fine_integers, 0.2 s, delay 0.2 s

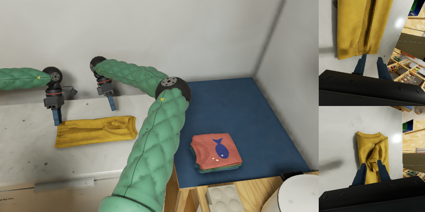R 856 -164 86, -53 -25 -81, -79 -19 58, 31. L 772 78 81, -58 -5 -81, -81 -8 59, 30. Camera 48 -334 945, 69 -5 -73, -4 -100 3
85564,-16439,8561,20444,-15426,-3777,3057,77227,7789,8139,19435,-17602,-5740,3028

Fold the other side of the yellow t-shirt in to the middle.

84711,-17332,10771,21232,-16764,-2951,3643,76774,7181,10796,20395,-18445,-4458,4112
